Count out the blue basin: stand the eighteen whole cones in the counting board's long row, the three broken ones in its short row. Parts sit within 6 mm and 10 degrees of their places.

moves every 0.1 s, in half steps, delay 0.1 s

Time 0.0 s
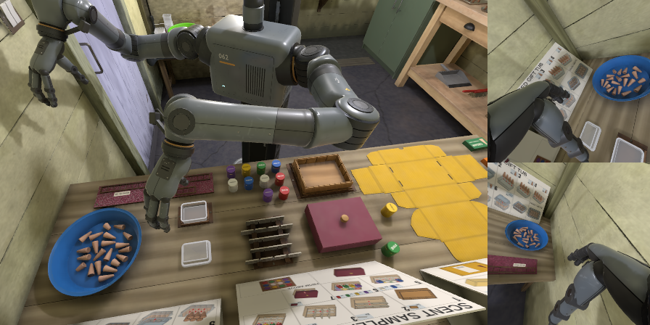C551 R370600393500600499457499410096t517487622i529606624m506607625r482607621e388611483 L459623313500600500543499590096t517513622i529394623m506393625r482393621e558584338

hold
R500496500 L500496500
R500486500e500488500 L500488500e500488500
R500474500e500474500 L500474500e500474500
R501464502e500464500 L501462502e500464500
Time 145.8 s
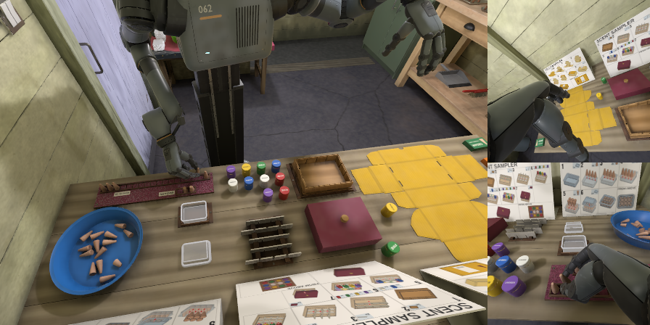C551 R458671369562578506490516402001t516532623i524557625m506543570r487540562e401595467 L613582400500600500449500586096t517513622i529394623m506393625r482393621e594583493

R503520503
hold
hold
hold
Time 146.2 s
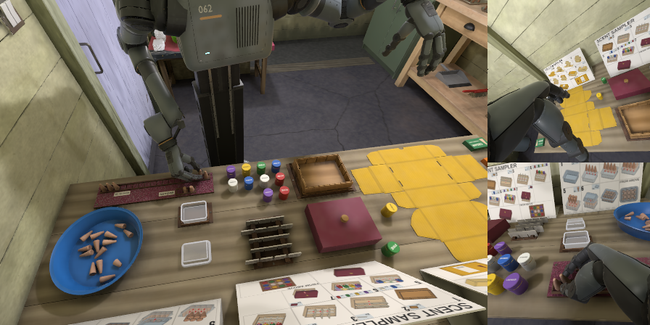C551 R458674370565576507491517402001t516532623i524557625m506543570r487540562e399596465 L613582400500600500449500586096t517513622i529394623m506393625r482393621e594583493

hold
R501508502496500501500
R503514503495500504500
R503514503
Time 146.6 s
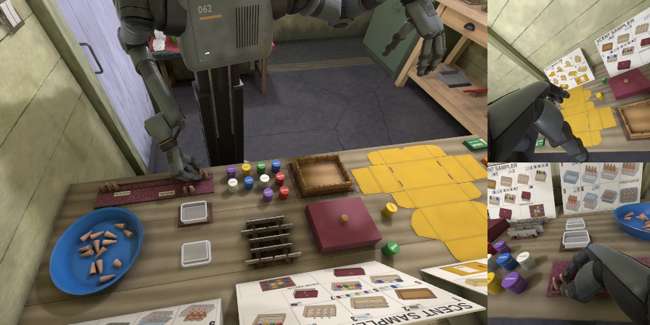C551 R458676370564577506490515402001t516532623i524557625m506543570r487540562e400596466 L613582400501600500449500586096t517513622i529394623m506393625r482393621e594583493

R501514502
hold
hold
hold
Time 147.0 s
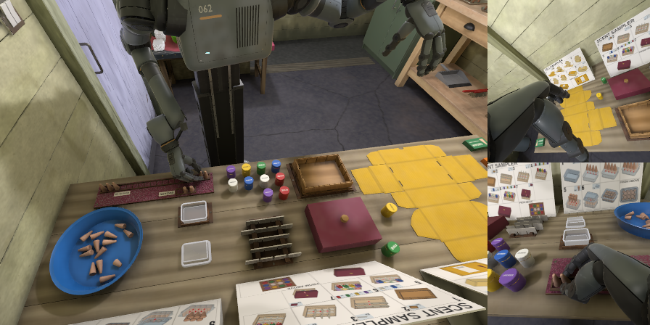C551 R459678370563577505490514402001t517532623i524557625m506543570r487540562e402597466 L613582400500600500449500586096t517513622i529394623m506393625r482393621e594583493

hold
Rt500502499i500497499m500500499
Rt500501500i500499500m500500499
Rt500499500i500501500m500500501
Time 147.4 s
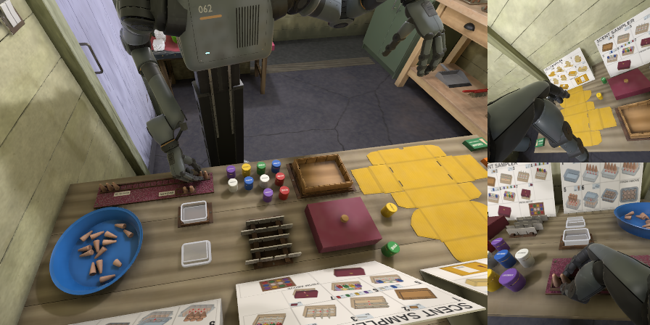C551 R459678370563577505490514402002t516532623i524557625m506543570r487540562e402597466 L613582400500600500449500586096t517513622i529394623m506393625r482393621e594583493

Rt500499500i500502500m500500501
Rt500498500i500502500
Rt500497500i500503500
Ri500504500
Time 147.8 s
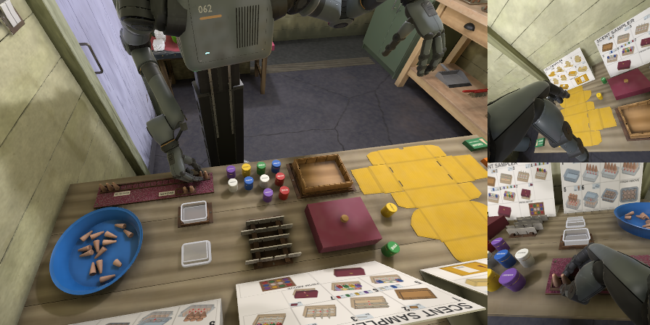C551 R458678371563577505490515402004t516530623i525559625m506543571r487540562e402597466 L613582400500600500449500586096t517513622i529394623m506393625r482393621e594583493

Ri500504500
Rt501500500i500504500m500500502r500500502
Rm500500503r500500503
Rm500500503r500500503
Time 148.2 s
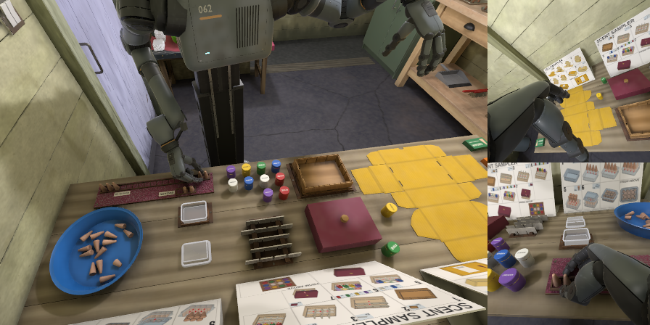C551 R459678370563577505490515402008t516528623i525563625m506543572r487540563e402597466 L613582400500600500449500586096t517513622i529394623m506393625r482393621e594583493

Rr500500502
Rm500500501r500500502
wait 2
R500486500
R497470499
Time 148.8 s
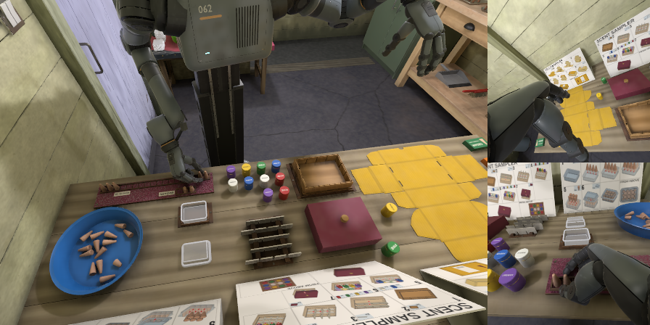C551 R459677370563577505490515402009t517529623i525564625m506543574r487540567e402597466 L613582400500600500449500586096t517513622i529394623m506393625r482393621e594583493

R491462499
R483460494
R467454470498506507500
R450452442499516515500
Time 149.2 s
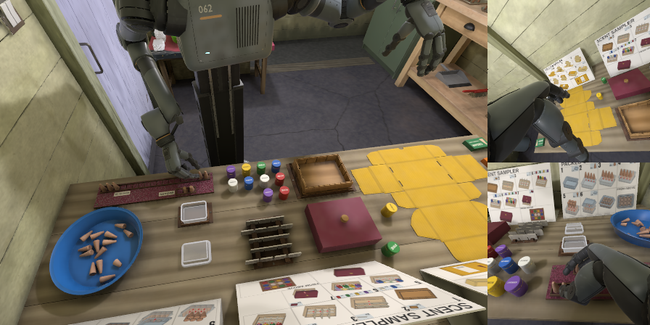C551 R456669369563578505490514402009t517529623i525564625m506543574r487540567e399593467 L613582400500600500449500586096t517513622i529394623m506393625r482393621e594583493

R438464416500522523500
R432480400502526527500m500501501
R430490390504528528500
R429496386505528530500
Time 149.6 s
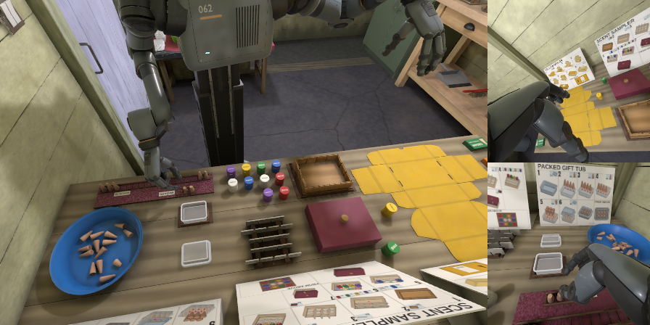C551 R442662350548587496471512405009t517529623i525564625m506544575r487540567e405602464 L613582400500600500449500586096t517513622i529394623m506393625r482393621e594583493

R427498387505528530500
R428498388507528529500e509562388
R430500388509528531500e504550375
R431502385511528530500e503538366
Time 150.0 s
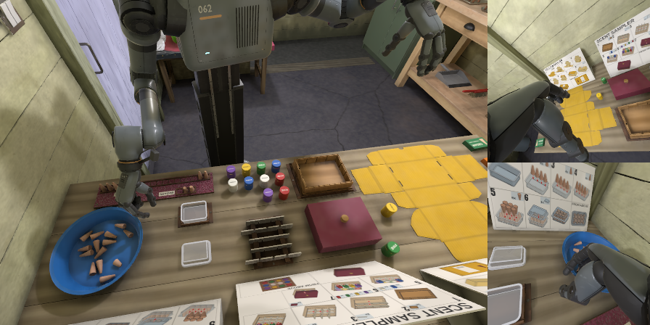C551 R425662325527596493450508414009t517529623i525564625m506544575r487540567e409617442 L613582400500600500449500586096t517513622i529394623m506393625r482393621e594583493

R433510384511528528500e506526363
R434520388511526528500e507514367
R443532406511522524500e509502388
R456542429508516516500
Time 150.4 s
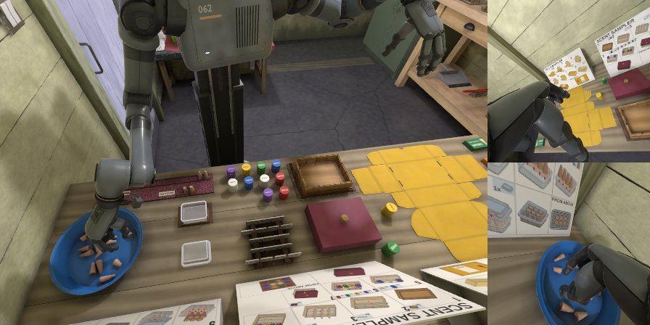C551 R409665301507600498433503426009t517529623i525564625m506544575r487540567e409623413 L613582400500600500449500586096t517513622i529394623m506393625r482393621e594583493

R476542460504508509500
R492534486
R499520498499502503500
hold
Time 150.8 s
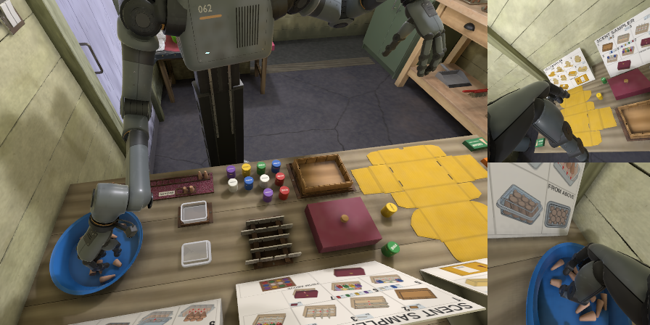C551 R404673294501600501428502430009t517529623i525564625m506544575r487540567e411623401 L613582400500600500449500586096t517513622i529394623m506393625r482393621e594583493

hold
hold
hold
hold
R500502500500498500500
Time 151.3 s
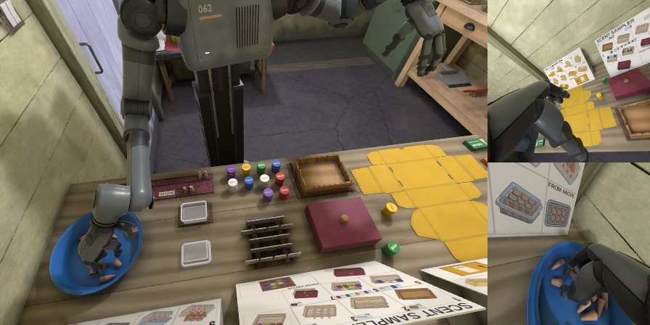C551 R404673294501600501428501431009t517529623i525564625m506544575r487540567e412623401 L613582400500600500449500586096t517513622i529394623m506393625r482393621e594583493

R500512500500496500500
R500524500503494501500
R498524501503494501500
R499512498
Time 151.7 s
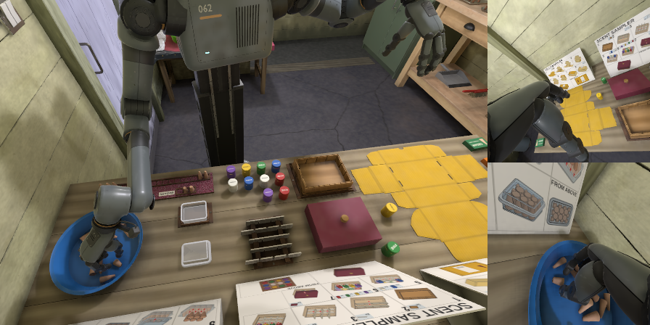C551 R404676294500600502430501429009t517529623i525564625m506544575r487540567e412623401 L613582400500600500449500586096t517513622i529394623m506393625r482393621e594583493

R500504500
hold
hold
hold
R500502500497502499500
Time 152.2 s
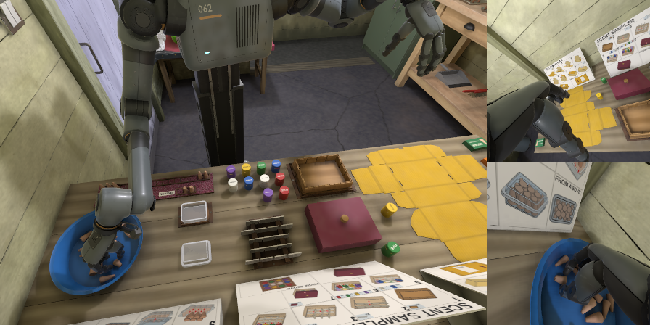C551 R404678294500600502431502428009t517529623i525564625m506544575r487540567e411623401 L613582400500600500449500586096t517513622i529394623m506393625r482393621e594583493

R500504500
R498504501
hold
hold
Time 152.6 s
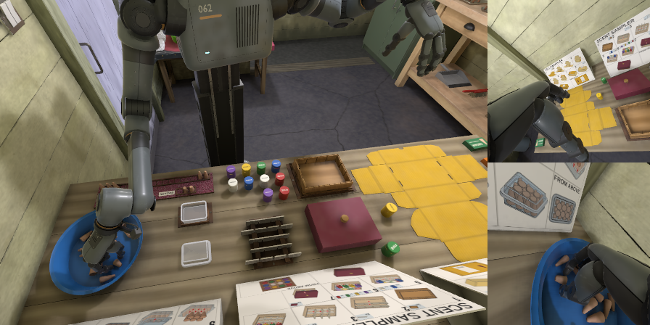C551 R404678294501600501430501429009t517529623i525564625m506544575r487540567e412623401 L613582400500600500449500586096t517513622i529394623m506393625r482393621e594583493

hold
Rt500502500i500498500
Rt500504500i500496500
hold
Rt500504500i500496500
Rt500501500i500499500
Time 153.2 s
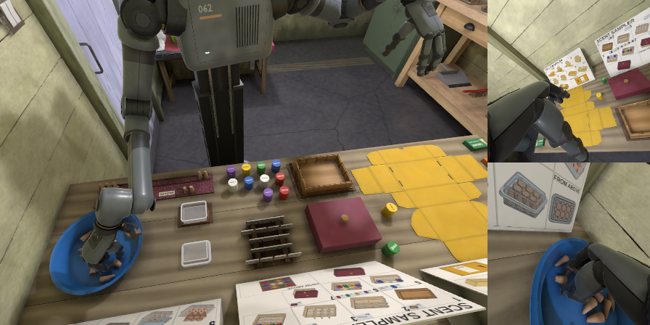C551 R404678294501600501430501429005t517531623i525562625m506544575r487540567e412623401 L613582400500600500449500586096t517513622i529394623m506393625r482393621e594583493

Rt500502499i500497499m500500498r500500498
Rm500500497r500500497
Rt501504499i500496499
Rm500500497r500500498
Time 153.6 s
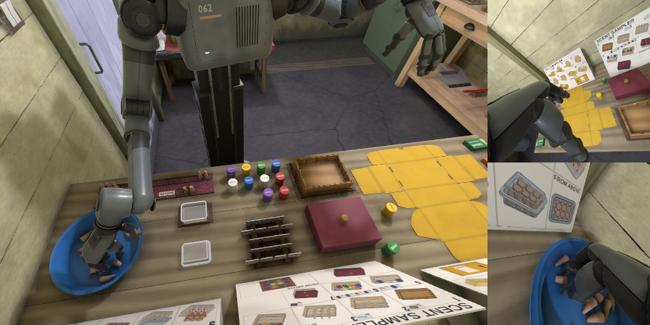C551 R404678294501600501430501429005t517531623i525561625m506544573r487540565e412623401 L613582400500600500449500586096t517513622i529394623m506393625r482393621e594583493

Rr500501498
Rm500500498
R500500500
R500496500
R500490500
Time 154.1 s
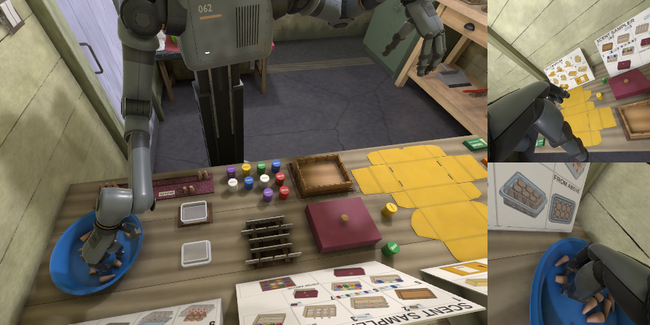C551 R404678294501600501430501429004t517532623i525561625m506544570r487541562e412623401 L613582400500600500449500586096t517513622i529394623m506393625r482393621e594583493

R500476500
R500462504
R501444521500492500500
R504434545500484500500
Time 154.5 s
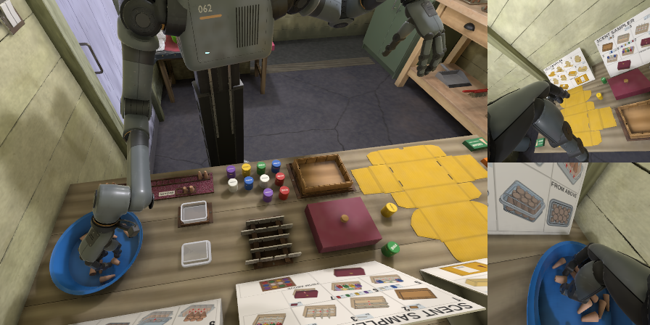C551 R404673295501600501430501429004t517532623i525561625m506544570r487541562e411623402 L613582400500600500449500586096t517513622i529394623m506393625r482393621e594583493

R507450585500472500500
R511474618502462499500e453478625
R512490632502458499500e451460643
R512500632500456500500e458444642
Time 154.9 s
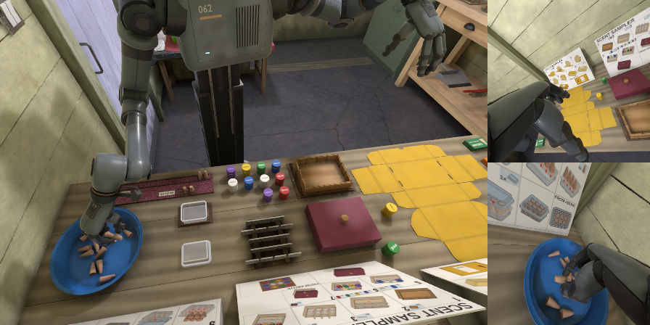C551 R406663312500600501446501416004t517532623i525561625m506544570r487541562e404621421 L613582399500600500449500586096t517513622i529394623m506393625r482393621e594583493

R513516630500456500500
R513530619501460497500
R510550588501470497500
R506562555502482499500
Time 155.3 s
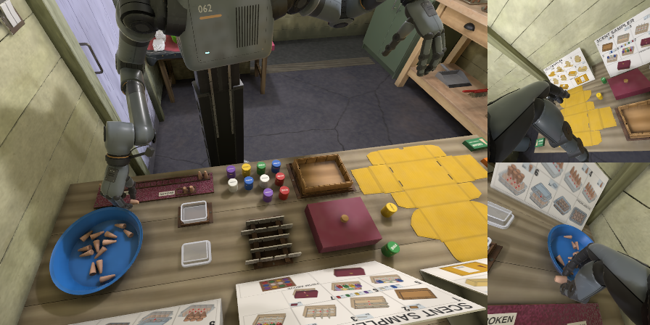C551 R409666340500600501475501403004t517532623i525561625m506544570r487541562e397607450 L613582400500600500449500586096t517513622i529394623m506393625r482393621e594583493

R503556525502492499500
R500540506
R500520500
R500506500
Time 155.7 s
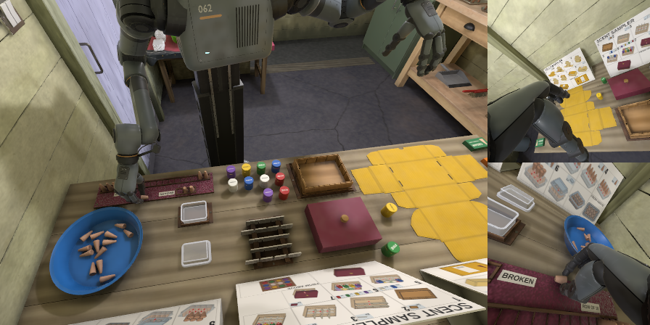C551 R410677347500600502483502401004t517532623i525561625m506544570r487541562e399604455 L613582400500600500449500586096t517513622i529394623m506393625r482393621e594583493

hold
hold
R500502500t500502499i500497499
Rt500501500i500499500
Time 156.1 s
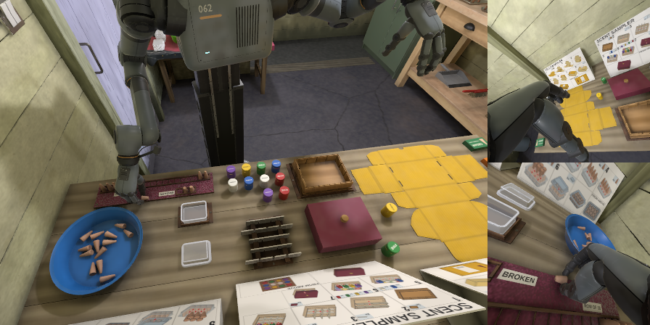C551 R410677347500600502483502401004t517532623i525561625m506544570r487541562e399605455 L613582400500600500449500586096t517513622i529394623m506393625r482393621e594583493

Rt500499500i500501500
Ri500502500
Rt500498500i500502500
hold
Rt500497500
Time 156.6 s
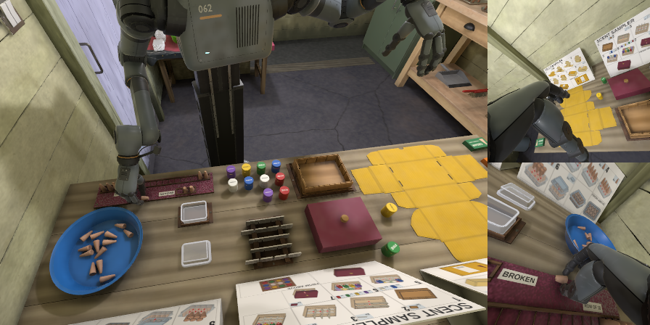C551 R410677347500600502483502401006t517531623i525563625m506544570r487541562e399605455 L613582400500600500449500586096t517513622i529394623m506393625r482393621e594583493

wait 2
Rt500497501
hold
R502500499500498506500
R509502501503496535500
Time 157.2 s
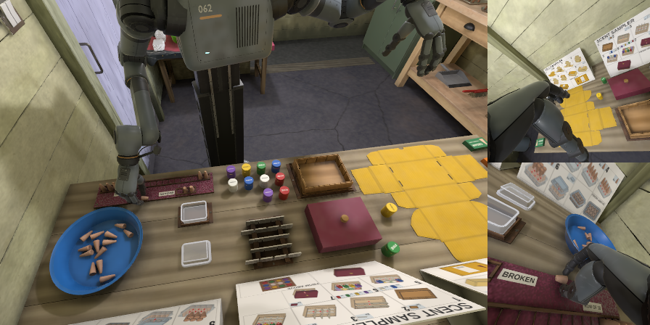C551 R410677347499600502483502401008t517529623i525563625m506544570r487541562e399605455 L613582400500600500449500586096t517513622i529394623m506393625r482393621e594583493

R520504501507496568500e553544482
R524506502509494584500
R526510501509490584500
R520508501506490566500
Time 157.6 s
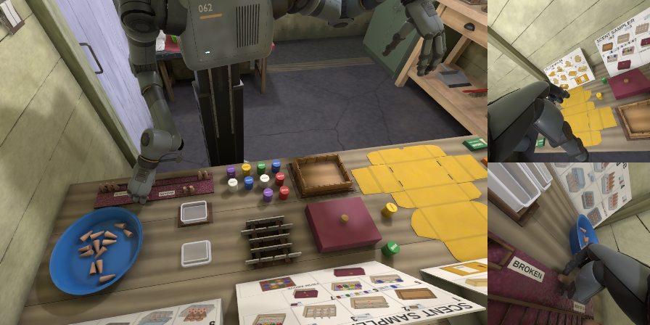C551 R413677347452587506488500401008t516529623i525563625m506544570r487541562e407612451 L613582400500600500449500586096t517513622i529394623m506393625r482393621e594583494

R513506499504492544500t501498501
R504504500501496521500
R501502502500500506500t501499500
Rt502500500
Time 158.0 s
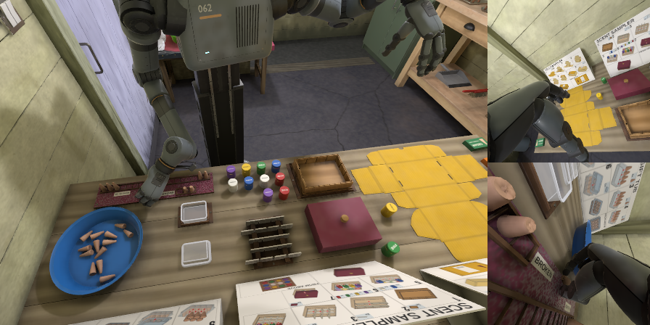C551 R414678347429570505493500400009t516528624i525563625m506544570r487541562e411617445 L613582400500600500449500586096t517513622i529394623m506393625r482393621e594583494

hold
Rt502500500
hold
Rt501503500i500497500m500500505r500499504
R500502496498504501500t501505500i500495500
R502502493498506501500t500505500i499495500m500500504
